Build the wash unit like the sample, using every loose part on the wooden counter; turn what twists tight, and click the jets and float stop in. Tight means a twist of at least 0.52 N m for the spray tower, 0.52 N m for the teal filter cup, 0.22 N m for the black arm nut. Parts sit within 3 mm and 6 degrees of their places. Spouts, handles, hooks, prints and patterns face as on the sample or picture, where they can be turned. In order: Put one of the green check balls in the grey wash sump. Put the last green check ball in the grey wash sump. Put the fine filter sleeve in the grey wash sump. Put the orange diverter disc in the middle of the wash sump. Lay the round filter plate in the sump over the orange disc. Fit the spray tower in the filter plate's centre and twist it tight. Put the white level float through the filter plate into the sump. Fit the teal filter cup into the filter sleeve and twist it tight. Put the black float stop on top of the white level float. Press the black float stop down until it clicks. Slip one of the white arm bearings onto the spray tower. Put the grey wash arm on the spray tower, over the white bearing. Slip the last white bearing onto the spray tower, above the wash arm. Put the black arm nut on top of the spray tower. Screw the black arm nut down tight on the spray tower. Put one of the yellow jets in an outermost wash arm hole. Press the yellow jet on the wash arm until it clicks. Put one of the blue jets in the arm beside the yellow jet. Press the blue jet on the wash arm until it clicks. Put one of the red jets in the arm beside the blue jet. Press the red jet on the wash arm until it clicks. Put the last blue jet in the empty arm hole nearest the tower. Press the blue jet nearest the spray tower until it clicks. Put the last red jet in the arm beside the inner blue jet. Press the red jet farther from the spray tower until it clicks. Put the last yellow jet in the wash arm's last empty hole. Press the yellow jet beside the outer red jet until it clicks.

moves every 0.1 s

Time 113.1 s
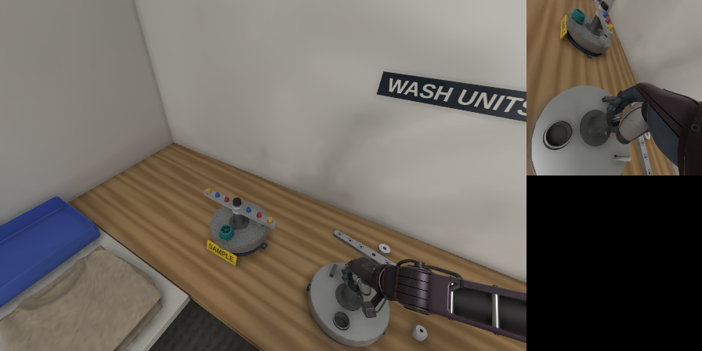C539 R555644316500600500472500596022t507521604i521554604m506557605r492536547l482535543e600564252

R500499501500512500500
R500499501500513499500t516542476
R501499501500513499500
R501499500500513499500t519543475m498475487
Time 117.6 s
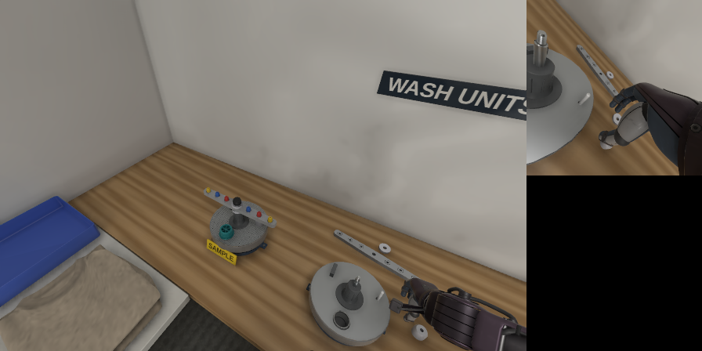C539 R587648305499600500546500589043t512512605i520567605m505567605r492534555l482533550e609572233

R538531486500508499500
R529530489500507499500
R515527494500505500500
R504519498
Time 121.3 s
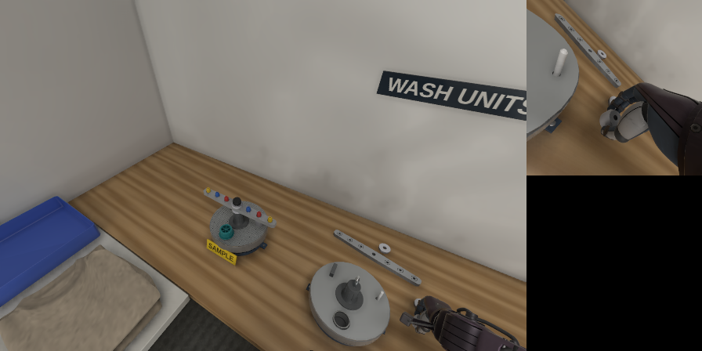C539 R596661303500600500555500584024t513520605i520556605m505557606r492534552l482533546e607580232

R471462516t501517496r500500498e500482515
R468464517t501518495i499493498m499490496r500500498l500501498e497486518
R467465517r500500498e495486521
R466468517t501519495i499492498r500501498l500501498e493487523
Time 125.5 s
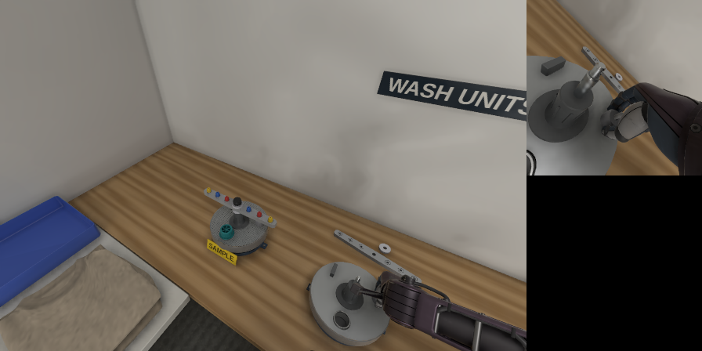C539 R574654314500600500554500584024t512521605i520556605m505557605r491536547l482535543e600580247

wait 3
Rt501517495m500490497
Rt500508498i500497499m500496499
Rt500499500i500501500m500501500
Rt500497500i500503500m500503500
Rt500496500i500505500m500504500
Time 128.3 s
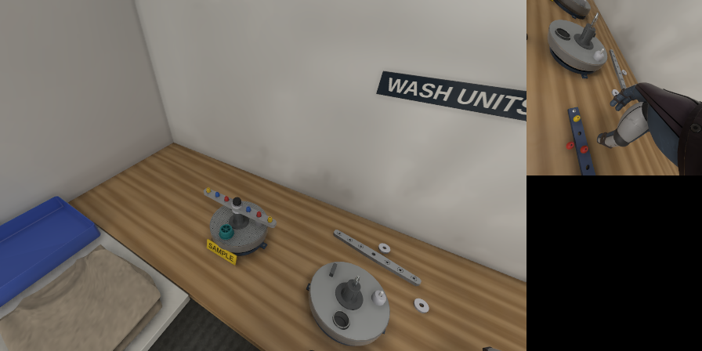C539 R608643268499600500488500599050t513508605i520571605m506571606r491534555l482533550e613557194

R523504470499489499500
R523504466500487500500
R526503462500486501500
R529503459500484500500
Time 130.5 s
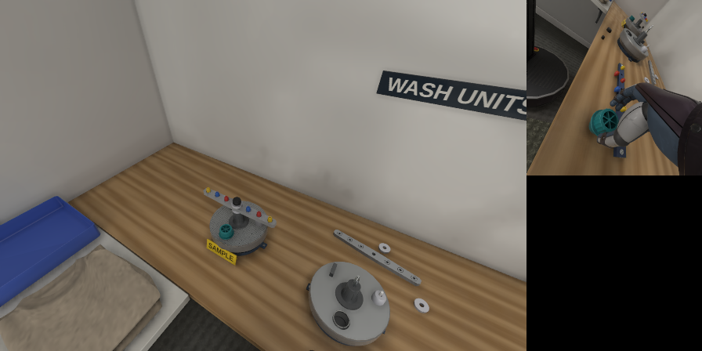C539 R637662228500600500439500579049t513508605i520570605m506570606r491534555l482533550e610574190

Ri500495500m500495500
Rt500504500i500495500m500494500
Rt500504500i500495500m500494500
Rt500504500i500495500m500494500
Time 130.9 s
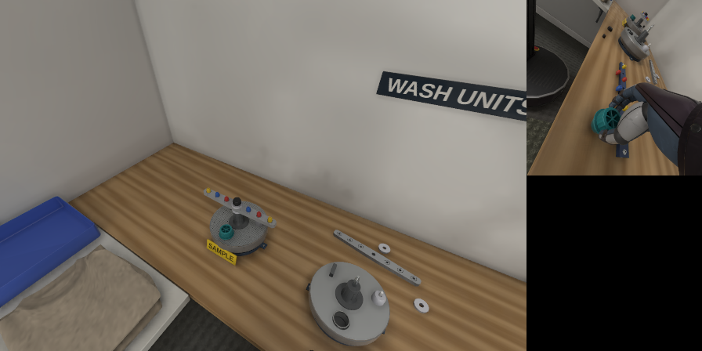C539 R637663228500600500439500579037t513514605i520563605m506563606r491534555l482533550e609575190

Rt500499500i500495500
Ri500495500m500500499
Rt500505499i499498500m500497499
Rt501516497i499496499m499494498r500500498l500501499
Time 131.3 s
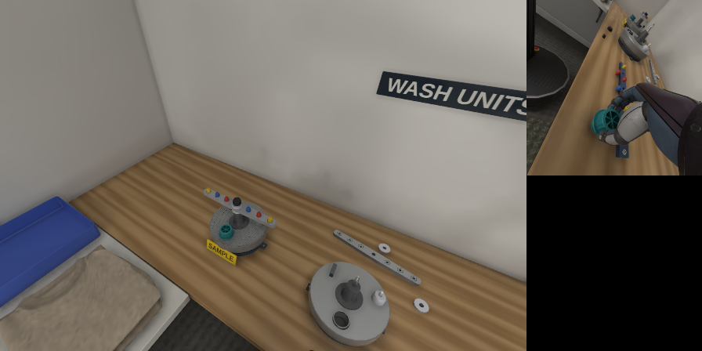C539 R637663228500600500439500579035t513512605i520559606m506561605r491534555l482533550e609575190

Rt502524495i499493498m499490497l501500498
Rt501518496i499494498m500492497r500500497
R498492501500498500500i499492498m500490497l501500498
R496480503500494500500t501517496r500500498l501500498e499493490
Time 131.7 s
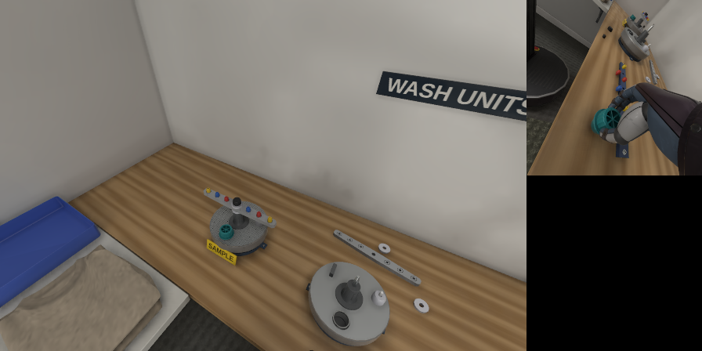C539 R637662228500600500438500578032t513516604i520560605m505561605r491534553l482533548e609574190

R490471508500489500500i499491498r500500498
R481470514500484500500t501518496m500489497r500500498l500500498
R473474522500482500500r500500498l500500498
R467480527500481500500t501520496i499491498r500500498
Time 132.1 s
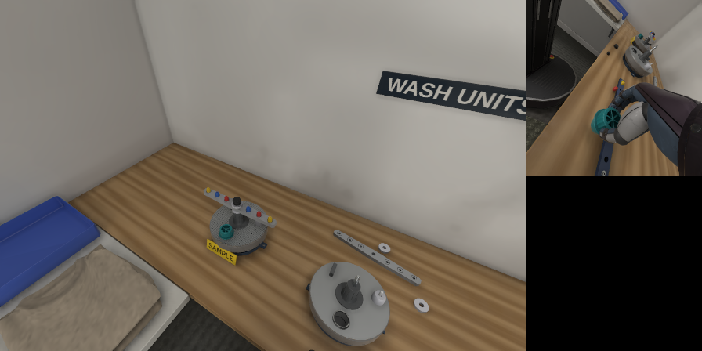C539 R631651234500600500424500565032t513515604i520560605m506561605r492533550l482533545e609569186

R462485531500481500500t501521495i499490498m499488496r500501498l500501498
R458489534500481501500t501522495r500501498
R456492535500481501500
R457493535500481501500r500501499l500501499e505502522
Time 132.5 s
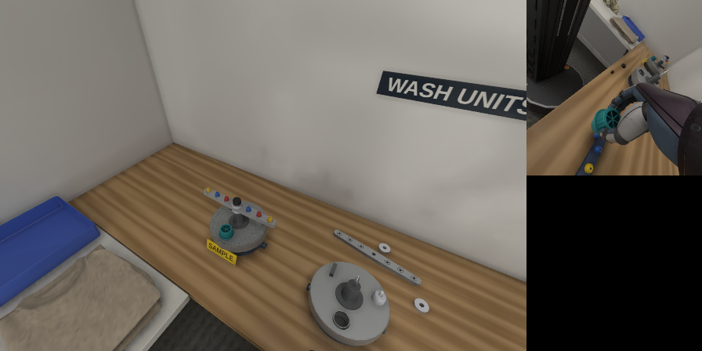C539 R615646247500600500409500542032t513515604i520560605m505561605r492534548l482534544e610569189

R457493535500481500500t501523494i499489498m500487496
R457492535500482500500
R456493534500482500500e503506533
R457493534500482500500r500501499e502505537
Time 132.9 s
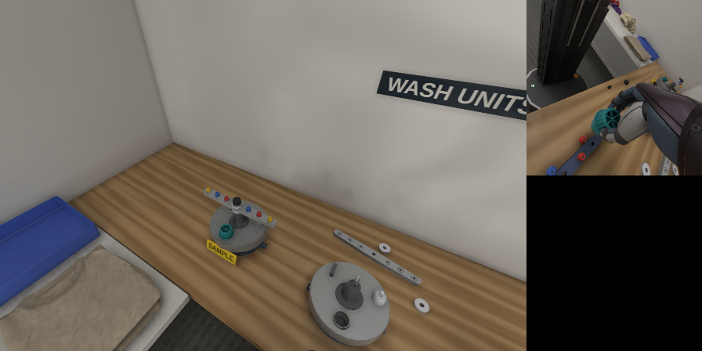C539 R598643261500600500402500517032t513515604i520559606m505560605r492535548l482535543e612571201

R457493535500481500500e500505542
R456493535500481501500e498505546
R456492535500482501500e495504548
R457492534500482500500
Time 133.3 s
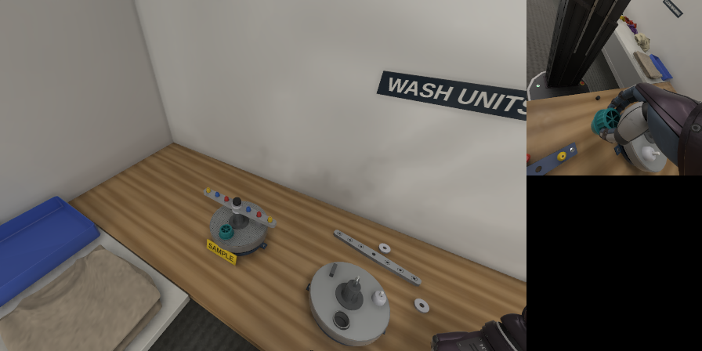C539 R580640275500600500400500491032t513515605i520559606m505560605r492536547l482535543e612572220

R457492534501482500500
R456493534501481501500e483496556
R456493534500481501500e479488558
R458494535500481500500e473483560
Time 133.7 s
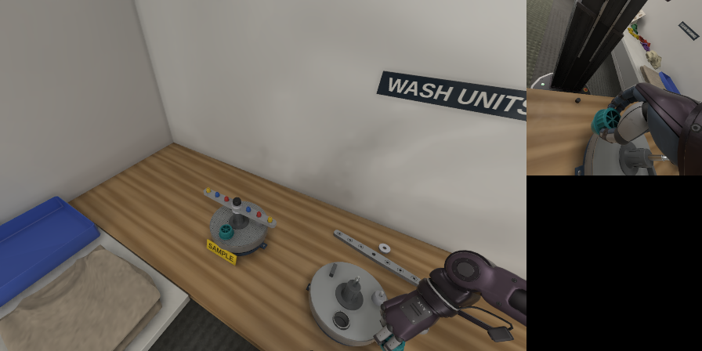C539 R563638289499600500406499465032t513515605i520559606m505560605r492536547l482535543e605571242

R459497532500482500500e468485556
R461500530501482500500e464487551
R470507522501485500500e467496539
R483515512501489500500
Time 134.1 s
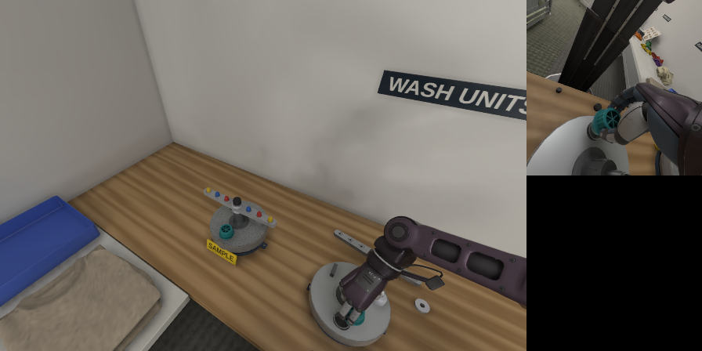C539 R550637299499600500417499445032t513515605i520559606m505560605r492536547l482535543e592566262

R493516504500494500500
R498509501
hold
hold
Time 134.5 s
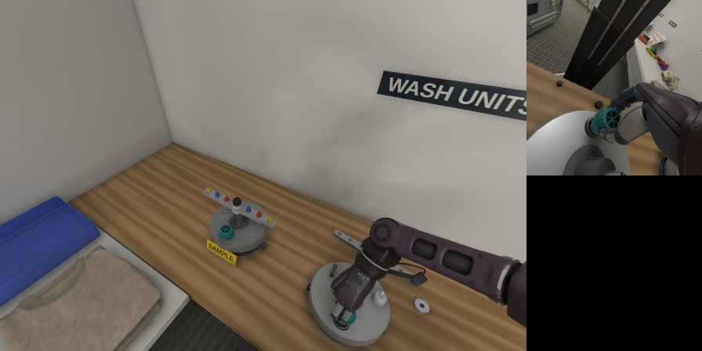C539 R547643302499600500421499439032t513515605i520559606m505560605r492536547l482535543e588570265

R499499499
hold
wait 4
R499501500
R498502500500500499500
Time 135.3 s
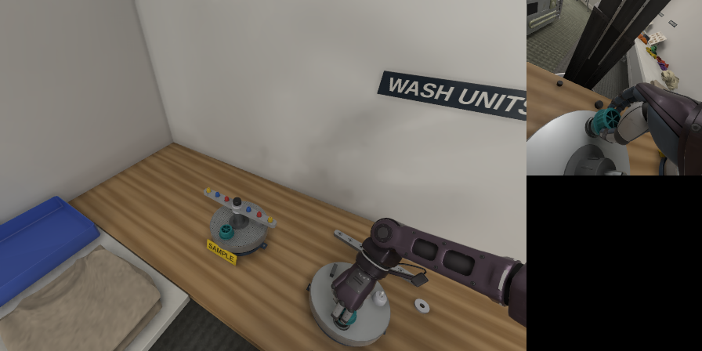C539 R547643302499600500421499439032t513515605i520559606m505560605r492536547l482535543e588570265

R498503500
R498504500
R499506499
R499506499
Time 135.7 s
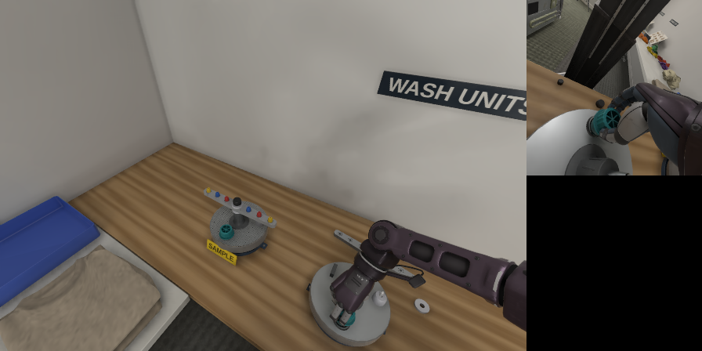C539 R547645302500600500421500439032t513515605i520559606m505560605r492536547l482535543e588571265

R499506499
R498505500
R498505500
R499505500
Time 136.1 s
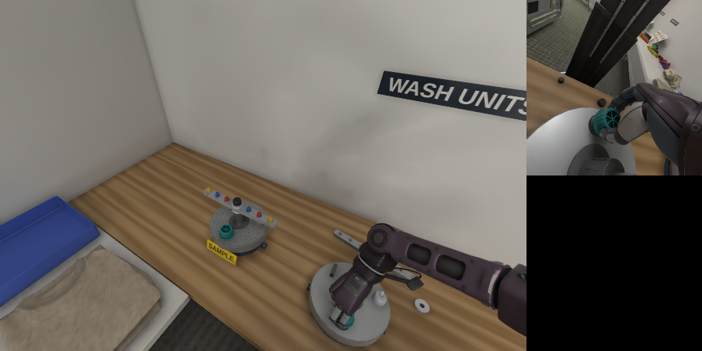C539 R547647302500600500421500439032t513515605i520559606m505560605r492536547l482535543e587573266

R499506499
R499506499
R498506500
R498506500t500523494i498489497m500487495
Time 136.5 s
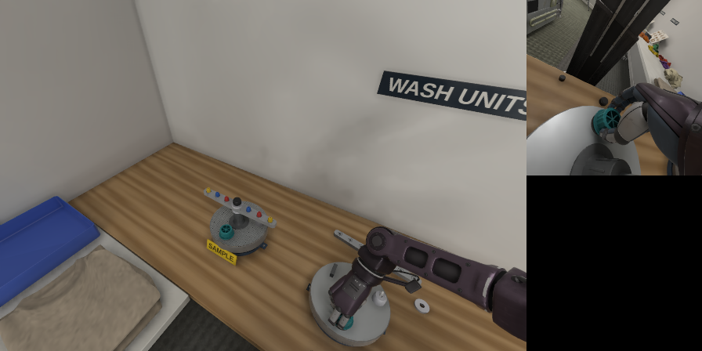C539 R547650302500600500421500439032t513515605i520559606m505560605r492536547l482535543e586575266

R499505500
R499505500
R499504500
R499499500
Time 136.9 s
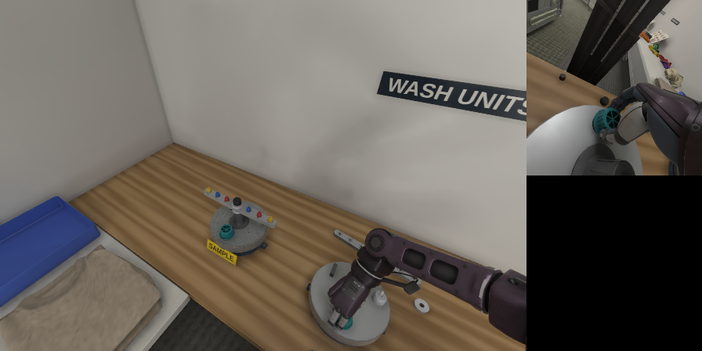C539 R547651302500600500421500439032t513515605i520559605m505560605r492536547l482535543e586576266

hold
hold
hold
hold
hold
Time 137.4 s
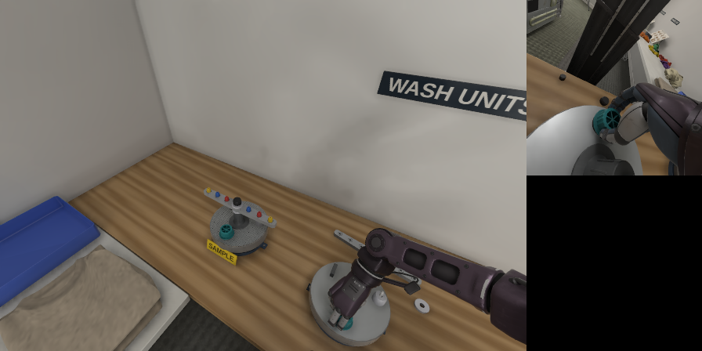C539 R547651302500600500421500439032t512515605i520559605m505560605r492536547l482535543e586575266

R499500501500508500500t501529492i498488497m499486495
R499500501500516500500t504542482i498480493m499479491
R498500500501521500500t505546478i497478491m499477489
R498500501500521500500t506547477i497476490m499475488
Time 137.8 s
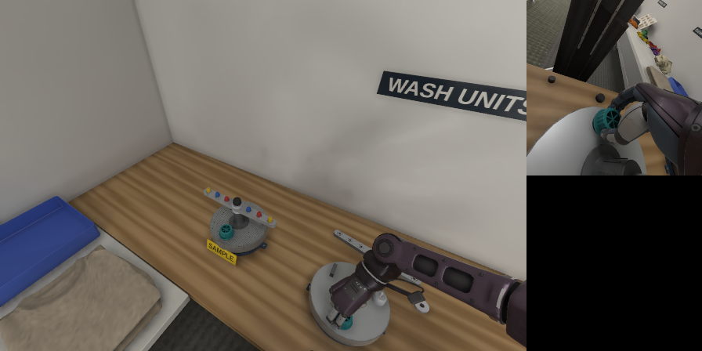C539 R547651302500600500410500457031t511516604i520558605m507560605r492536547l482535543e589576263

R498500501500521500500i497476491e512496489
R498500501500521500500
R498500501500522500500
R499500501500521500500
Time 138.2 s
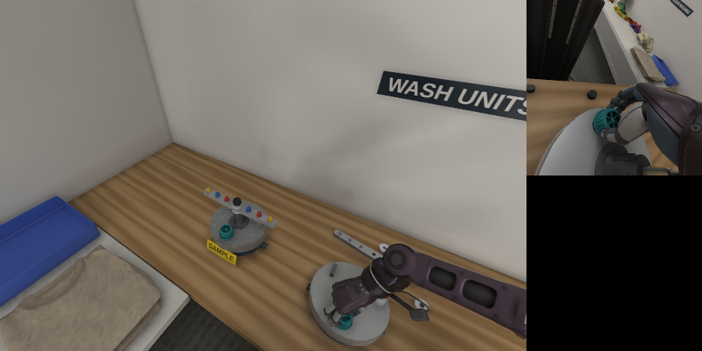C539 R547651302500600500402500482030t511516605i522557605m504560605r492536547l482535543e594574258

R499500501500521500500
R499500501500521500500
R499500501500521500500e509492491
R499500501500521500500
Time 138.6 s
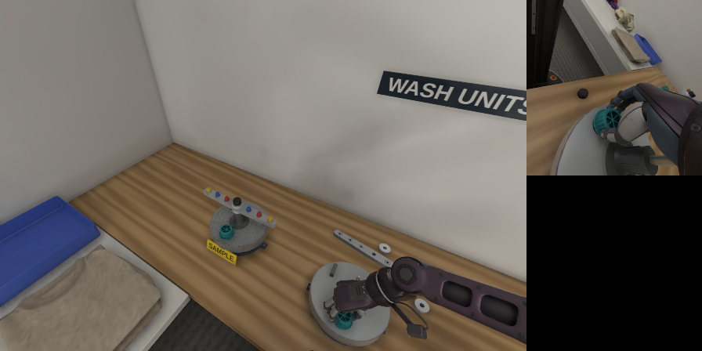C539 R547651302500600500401500514030t511516605i522557605m504560605r492536547l482535543e598573254

R499500501500521500500
R499500501501521500500t507547476m500475488
R499500501501521500500e502481502
R499500501500520500500
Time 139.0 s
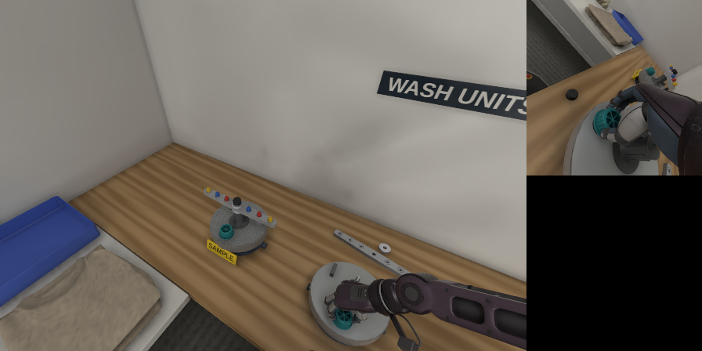C539 R547651302500600500410500543030t511516605i522557605m506560605r492536547l482535543e600567253

R499500500500517500500e498482506
R499500500500513500500
R500500500500511500500e495485508
R498500500499511500500t510547476i495477490e498494503
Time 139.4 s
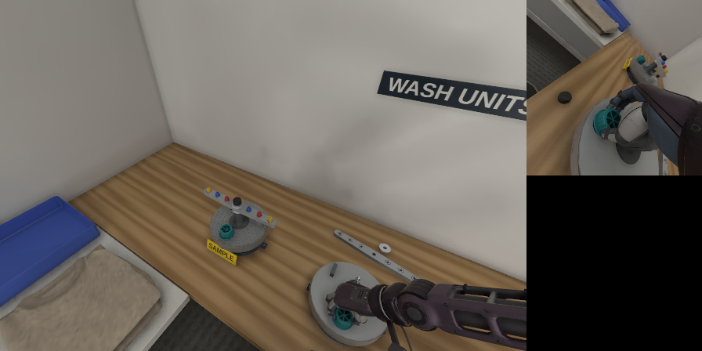C539 R547651302500600500419500558030t510516604i523557605m506560605r492536547l482535543e598560256

R497500500499515501500
R498500500500518500500
R500499501500518500500t514548476
R500500501500516499500
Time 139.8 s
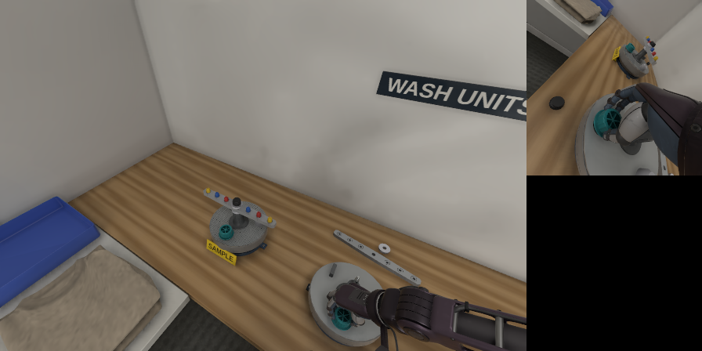C539 R546651302500600500433500575028t507516604i527553604m506560605r492536547l482535543e602570248

R499500500500514500500t516548474i490480490m498474487
R499499500500513500500t517547475i490479490
R499499500500513500500
R499499501500514500500
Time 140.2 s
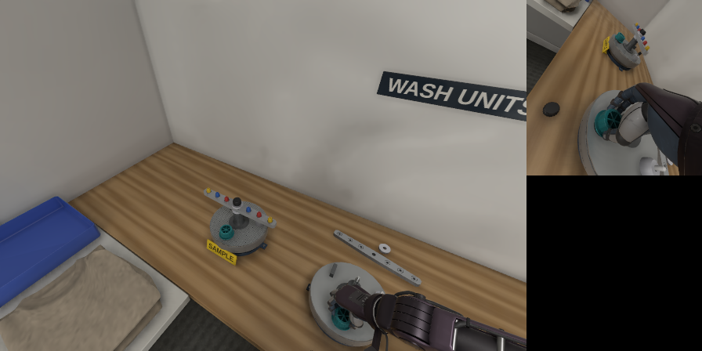C539 R546651302500600500447500585030t507516604i520557605m503560605r492536547l482535543e603578242

R500499501500514500500t518548474i496477490m501474487
R501499501501513500500
R501499501501510499500
R500499501500507499500
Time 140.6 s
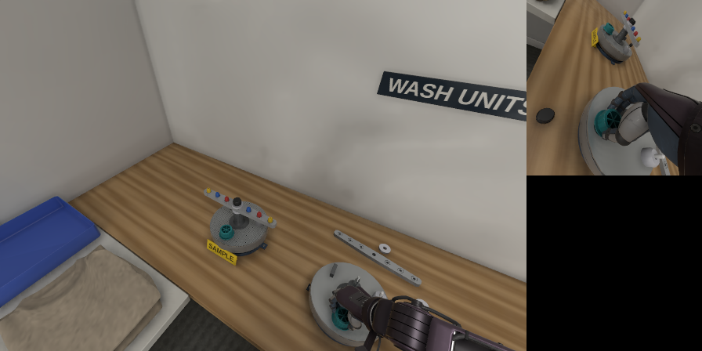C539 R546651302500600500460500592030t508516604i520557605m504560605r492536547l482535543e603584239

R500499501500506500500
R500499500500506500500
R500499500500506500500
R500499500500506500500
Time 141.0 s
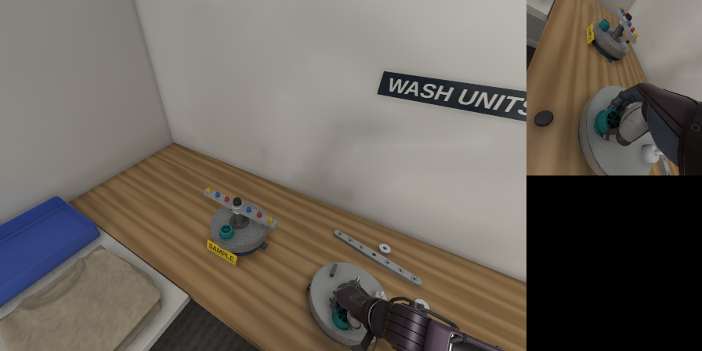C539 R546651302500600500465500594030t507516604i520557605m505560605r492536547l482535543e603585238

R500499500500506500500
R500499501500506499500
R499500500500499500500
hold
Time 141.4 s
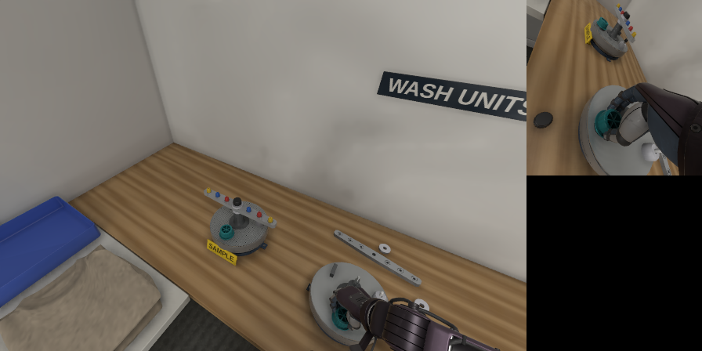C539 R546651302499600500465499594030t506516604i520557605m505560605r492536547l482535543e602586238

hold
hold
hold
R499499500500508500500
R499499500500514500500
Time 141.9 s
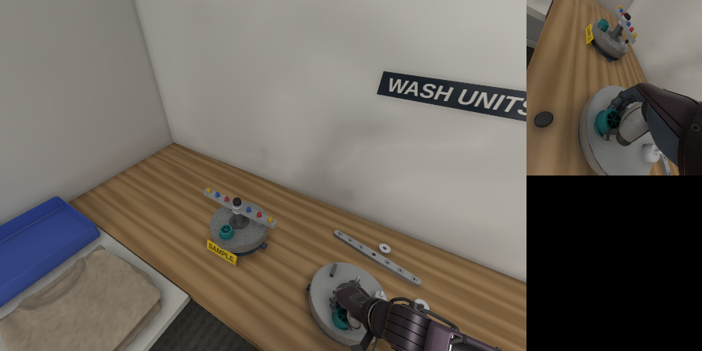C539 R546651302499600500467500595030t506516604i520557605m505560605r492536547l482535543e602586238

R499499500500512500500
hold
hold
R500499500500501499500t519540484i497482494m499479491
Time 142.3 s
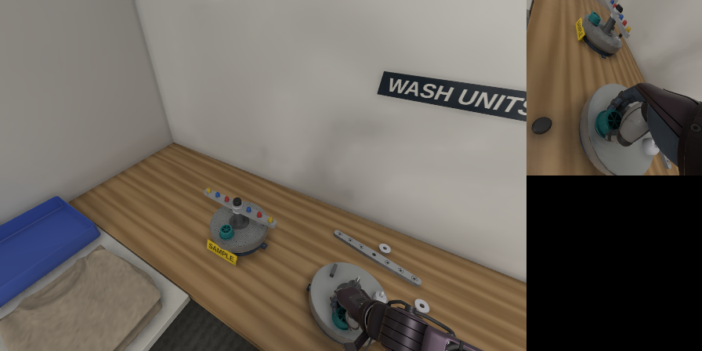C539 R546651302499600500476500597029t503517604i520556605m505561605r492536547l482535543e602589237

Rt507514498i499494498m500492498
Rt500499500i500501500m500501500
R500500501500501500500t500497500i499503500m500503500
Rt501495500i499505500m500504500
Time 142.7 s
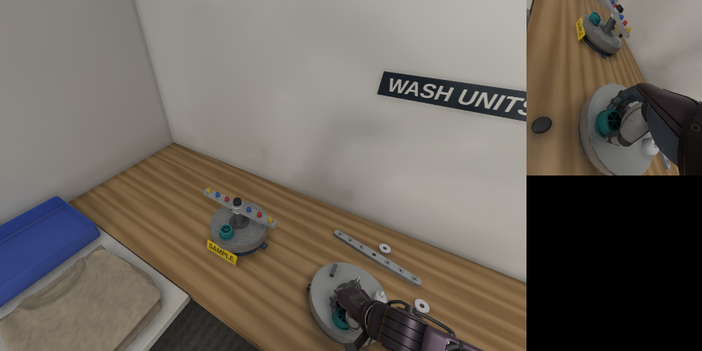C539 R546651302499600500475499597033t502514604i522558605m505563606r492536547l482535543e602589237

R500500500t506490500i499513500m500511499r500500503l500500502
Rt508493501i499513500m500507500r500499503l500499503
Rt508498500i499507500m500502499r500498506l501498505
Rt505502500i499500500m500498500r500499504l500499503
